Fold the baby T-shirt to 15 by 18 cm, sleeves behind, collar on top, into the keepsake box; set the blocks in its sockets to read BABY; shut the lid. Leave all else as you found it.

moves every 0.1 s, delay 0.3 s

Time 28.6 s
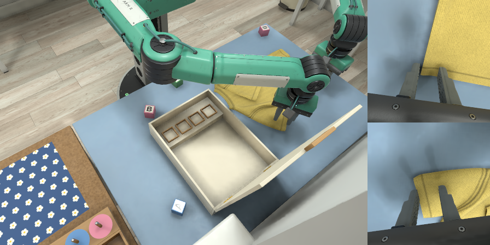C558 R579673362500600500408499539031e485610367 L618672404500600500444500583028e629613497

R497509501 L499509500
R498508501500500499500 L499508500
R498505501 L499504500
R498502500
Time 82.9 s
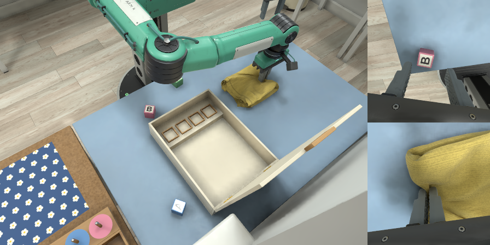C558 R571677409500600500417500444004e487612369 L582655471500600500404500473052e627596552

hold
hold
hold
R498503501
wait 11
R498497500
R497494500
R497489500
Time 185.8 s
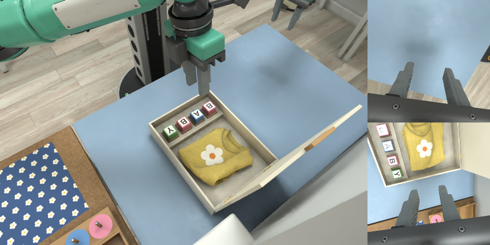C558 R508597333512598484557480420031e412575351 L571621413500600500430500572046e626563489

R527466478494500496500
R528472477494500496500
R529479476493500495500
R529488476494500495500
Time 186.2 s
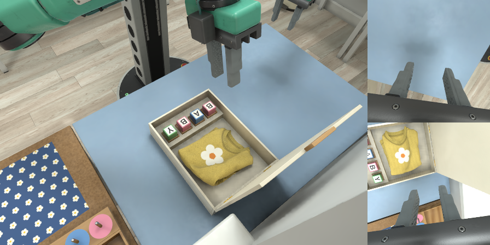C558 R518583325518595476556470422031e423568350 L571621413500600500430500572046e626563489

R529495474495500496500
R531499472495500497500
R532500472496501497500
R526500477497501498500
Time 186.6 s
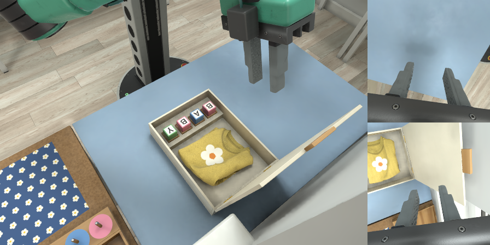C558 R532574313524592468553460426031e435562351 L572621414500600500430500572046e626563489

R518500483497500498500
R509500492
R501500498
hold
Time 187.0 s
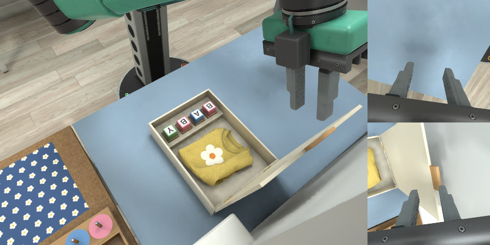C558 R545574301527589463552455427031e448561353 L572621413500600500430500572046e626563489

hold
hold
hold
R500501500
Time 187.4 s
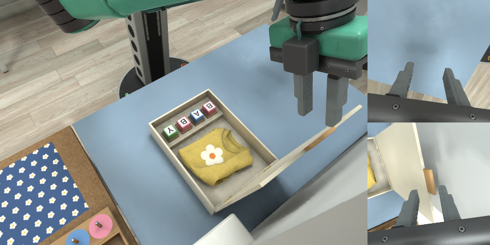C558 R546574300528588462551453428031e451561354 L572621414500600500430500572046e626563489

R501504499
R503508497
R503511496
R503511496
R503511496
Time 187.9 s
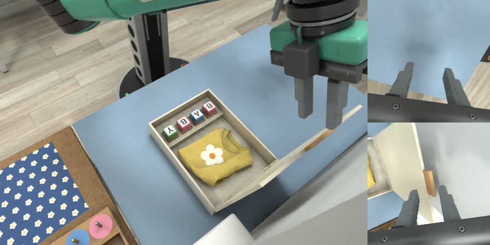C558 R547575299528588462551453428031e451561354 L572621414500600500430500572046e626563489

R503511497
R503511497
R503508497
R501506498
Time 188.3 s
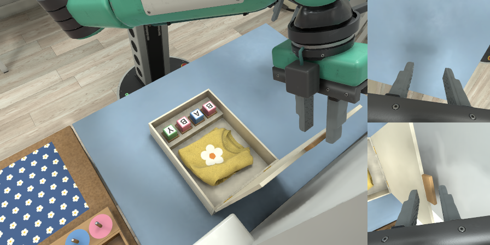C558 R549581297528588462551453428031e453563354 L572621414500600500430500572046e626563489

hold
R499500501
hold
hold
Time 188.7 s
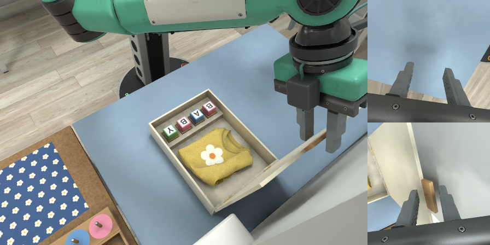C558 R550585295528588462551453428031e454565354 L572621414500600500430500572046e626563489

R498498503
R495497506499499500500
R492497510499499499500
R490497512
R490498513500499499500
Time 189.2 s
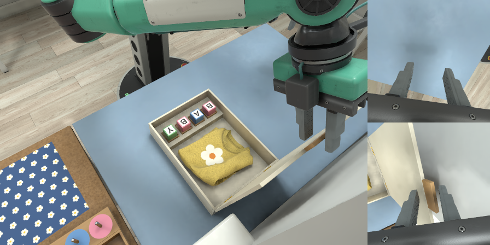C558 R550585296528588462552453428031e454566354 L572621414500600500430500572046e626563489

R491498513500499498500
R491498513
R491498513500500499500
R491499513499499499500
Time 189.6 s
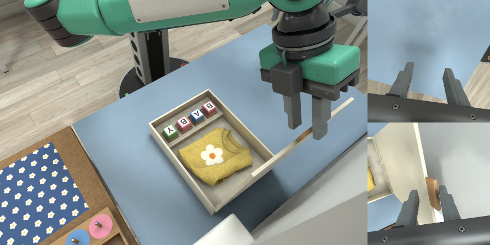C558 R546584301530587462552451430031e447567352 L572621414500600500430500572046e626563489

R491500513499499498500
R490500512
R490500513500500499500e488501499
R491500513500499499500
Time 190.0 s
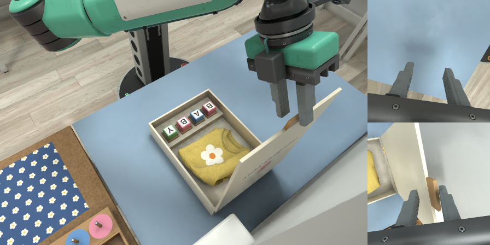C558 R542583306532586461551449431031e441568351 L572621414500600500430500572046e626563489

R491499513500499498500
R491500512
R491501512500499499500
R491501512500499498500
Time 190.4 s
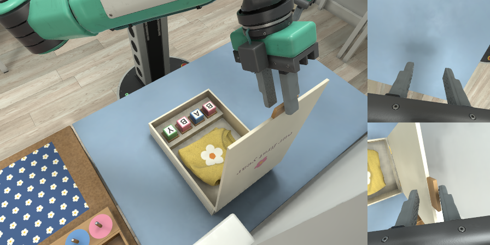C558 R539584311534586461551448431031e434569350 L572621414500600500430500572046e626563489

R491502513
R491502513500500499500
R491502513499499499500
R491503513499499498500
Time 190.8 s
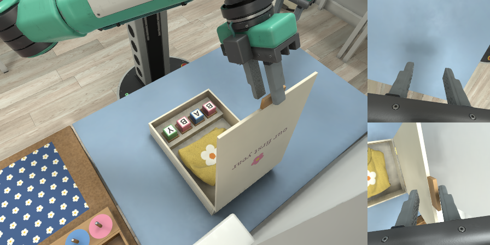C558 R535585316537584461550446432031e428571350 L572621413500600500430500572046e626563489

R491503512
R491503512500499499500
R492503512500499499500
R492504512500499498500
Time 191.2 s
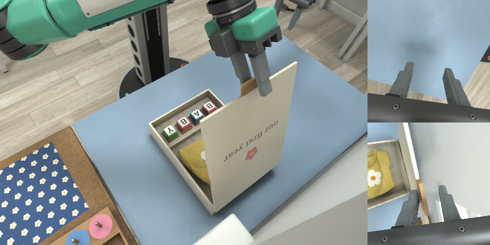C558 R531586321539583460549445433031e423573350 L572621414500600500430500572046e626563489

R491504512
R493503510
R495501507500500499500
R498500504
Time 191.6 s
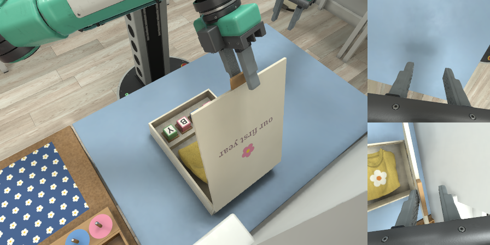C558 R527588327542582461549443433031e417575350 L572621414500600500430500572046e626563489

hold
hold
R497501505
R494503509499499499500
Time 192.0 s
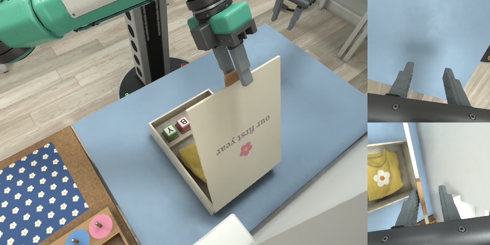C558 R525589329543582461548443433031e414576351 L571621413500600500430500572046e626563489

R491505512499499498500
R489507515500499498500
R489509517500499498500e485504503
R489509516499499498500
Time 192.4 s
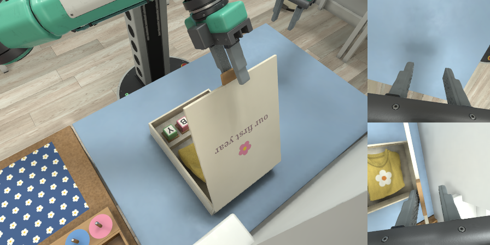C558 R524590331543581461548442434031e413577351 L572621413500600500430500572046e626563489

R489510516499499498500
R489511516499499498500
R489511515500499498500
R489511515500499498500
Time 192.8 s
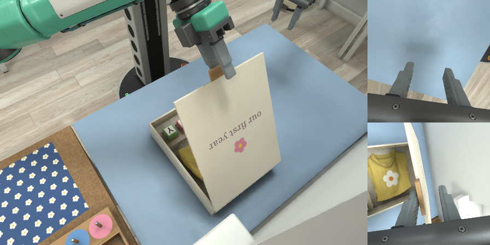C558 R519594338547579461547440435031e406579352 L571621414500600500430500572046e626563489

R490512514499499498500
R490512514499498498500
R490513514500499498500
R491513514500499498500
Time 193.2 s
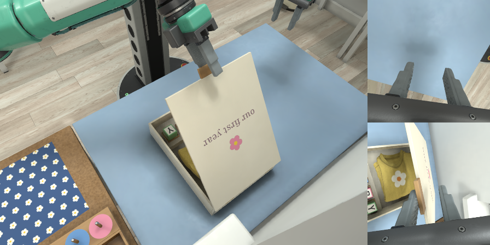C558 R514600344550577461546438437031e398582354 L571621413500600500430500572046e626563489

R491514513499499498500
R491515513499499498500
R491515513499499498500
R492515512499498498500e488503507
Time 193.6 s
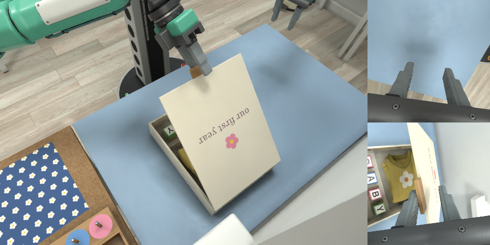C558 R511605349553575461545436438031e392585357 L571621413500600500430500572046e626563489

R492516511
R492516511500499498500
R492517512500499498500
R492516510499499498500
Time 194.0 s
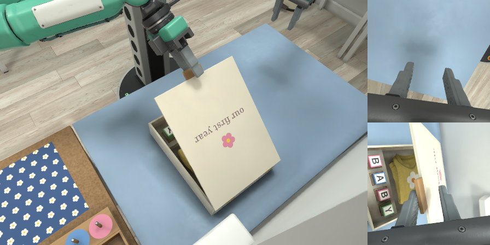C558 R506613355556573461544434440031e385588360 L571620413500600500430500572046e626563489

R493517510499498498500
R493517510499499498500
R494517510499499498500
R495518509499499498500
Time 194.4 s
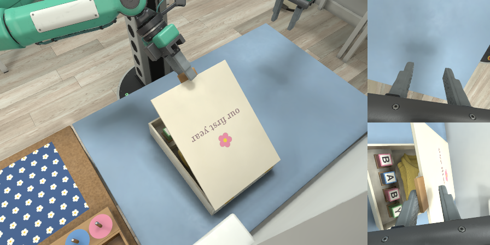C558 R503621360559571462543432441031e380591363 L571621413500600500430500572046e626563489

R494519508500499498500
R495519507500499498500
R495518507499498498500
R495519507499498498500e493503505
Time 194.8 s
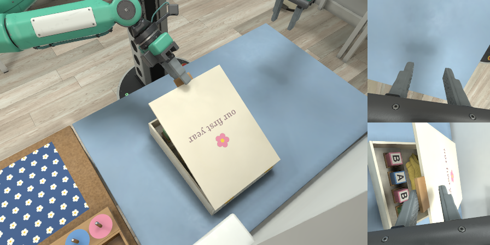C558 R500629363562568462542430443031e375594367 L571621413500600500430500572046e626563489

R496519506499499498500
R497519505499499498500
R497519505499499498500e494514508
R497519505499499498500e494517509
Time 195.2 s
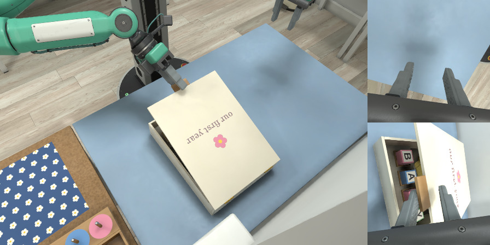C558 R498638366565566463541428444031e371596370 L571621414500600500430500572046e626563489

R497516504e496513507
R498511502499499499500e497509505
R500505502
R500501501
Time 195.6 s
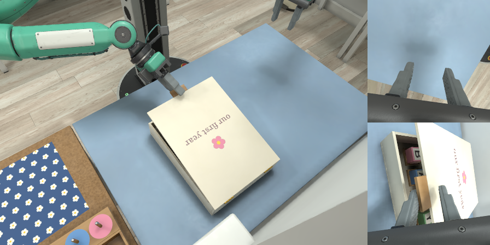C558 R497647368568564463540426445031e368601373 L571621413500600500430500572046e626563489

hold
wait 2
R500501501
R500502501501499499500e498505503
R500504502501498498500e497506505
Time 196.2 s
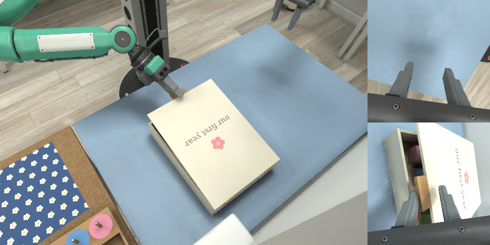C558 R497649368569563463540426446031e367603375 L571621413500600500430500572046e626563489

R500505502e496506504
R500504502500499499500e498505503
R500504502501498498500e499504504
R500504502e498504503
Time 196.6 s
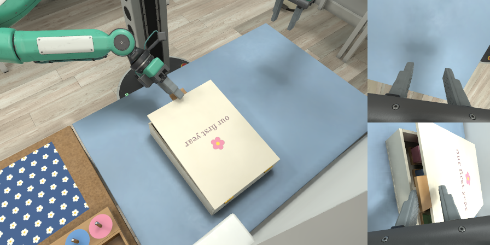C558 R497651368570562465539425446031e366605376 L571621413500600500430500572046e626563489

R500504501500499499500e500504502
R500504501500499499500e499505503
R500504501500499499500e499505503
R500504501500499499500e499505503
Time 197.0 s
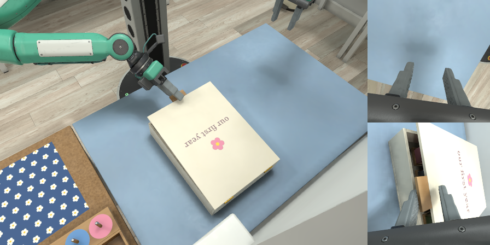C558 R497653369572561467539425446031e365606378 L571621413500600500430500572046e626563489

R500505502500499499500e499505503
R499504501e499505503
R499504501500499499500e499506504
R500505501
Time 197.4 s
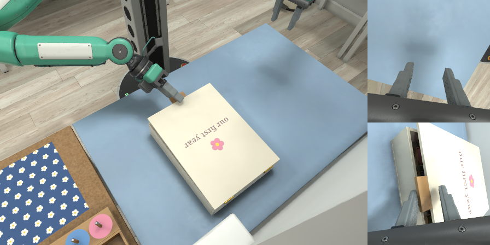C558 R497655369574560469539425447031e364608379 L571621413500600500430500572046e626563489

R500504502
R500504502500500499500
R500504501e499508504
R500504501499499499500e499509505
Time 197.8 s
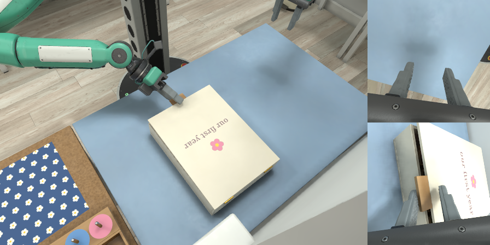C558 R496658369575559470538424447031e363610381 L571621413500600500430500572046e626563489

R500505501e500507504
R500505501e500506503
R500505501e500507503
R500504501e500508504
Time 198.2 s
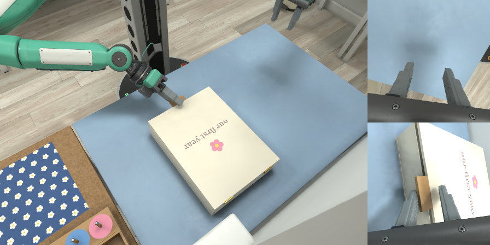C558 R496660369576558470538424448031e363613383 L571621413500600500430500572046e626563489

R500504501e500507503
R500505501e500507503
R500499501e501500499
hold
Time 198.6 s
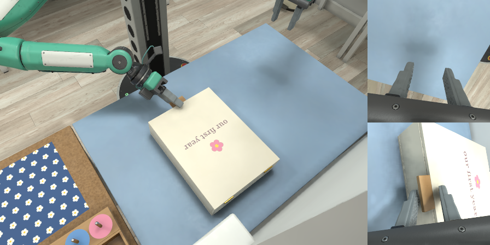C558 R496662369576558470538423448031e363615384 L571621413500600500430500572046e626563489

hold
hold
hold
hold
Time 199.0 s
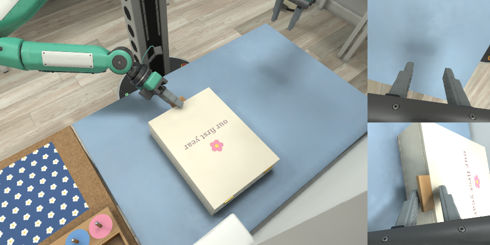C558 R496662369576558470538423448031e363616385 L572621413500600500430500572046e626563489

R497497502500500500513
R495495503e495498503
R492493505e493498506
R490492505e491497508
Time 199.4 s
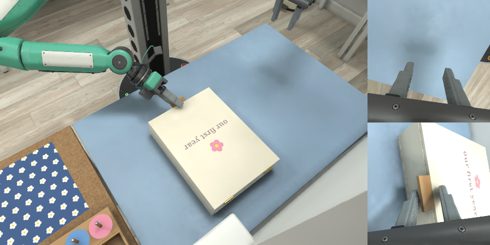C558 R496662369576558470538424448031e363616385 L571621413500600500430500572046e626563489

R489491505e490495508
R490491505e490495508
R492493504e492495506
R494495504e495496504
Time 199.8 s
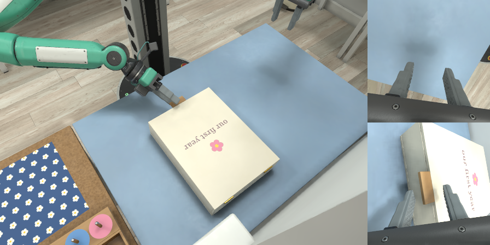C558 R492659371576558470538424448044e359614387 L571621413500600500430500572046e626563489

R497497503e498499502
hold
hold
R496495501501500503540 L500499501500500500540
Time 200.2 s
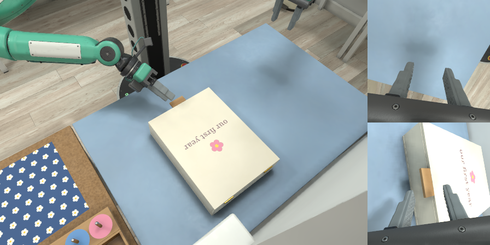C558 R489657372576558470538424448044e356611390 L571621413500600500430500572046e626563489

R490490501502501506540e498491498 L500499501500500500540
R486486501503503510540e498489496 L500499501500500500540
R483484501503504513530e501486492 L500499502500500500540
R482482499503504514500e502486491 L500499502500500500523
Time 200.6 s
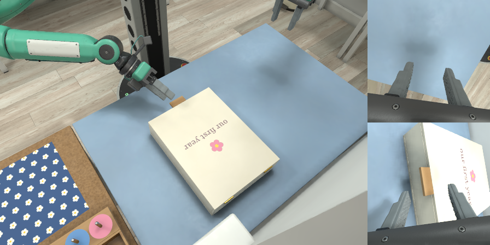C558 R488656372574561470540425447069e355610390 L571621413500600500430500572058e626563489

R483483498504504513500
R484484496505503513500
R485485495505503513500
R486486494506503513500
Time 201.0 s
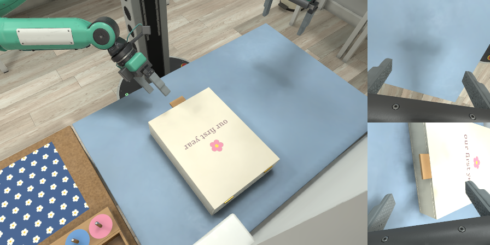C558 R480649371559575470550437440110e355603387 L571621414500600500430500572110e626563489

R487487493507502513500
R489487492508501513500
R490487491508502513500
R490488490507502512500
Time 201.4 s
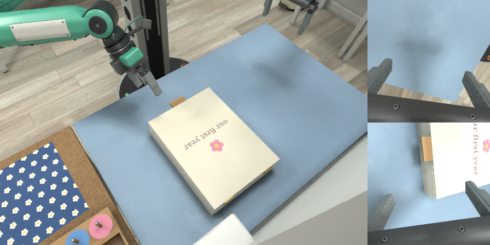C558 R474643368541587475558453433110e358602383 L571621414500600500430500572110e626563489

R491488489507502512500e519504484
R493491491506501510500e518502486
R496494494504501507500e514503490
R498496497502501504500
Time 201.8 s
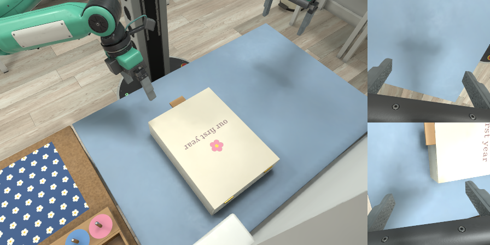C558 R469637364523596485563473427110e365605378 L571621413500600500430500572110e626563489

hold
hold
hold
hold
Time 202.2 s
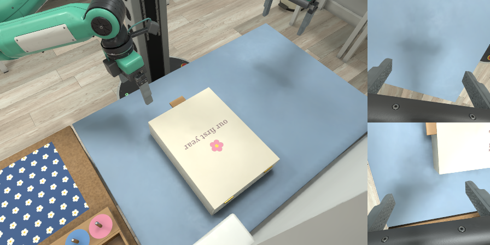C558 R468635361514599491564484425110e370605373 L571621414500600500430500572110e626563489

hold
hold
hold
hold
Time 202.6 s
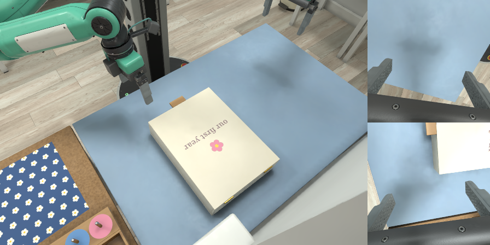C558 R468635361514599490564483425110e370605373 L571620414500600500430500572110e626563489

hold
hold
hold
hold
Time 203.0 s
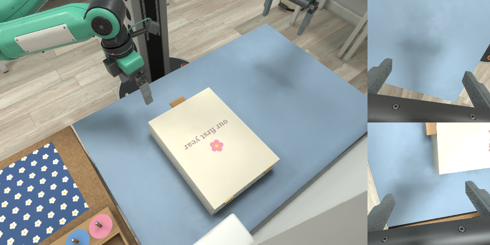C558 R468635361514599490564483425110e370605373 L571621414500600500430500572110e626563489

done
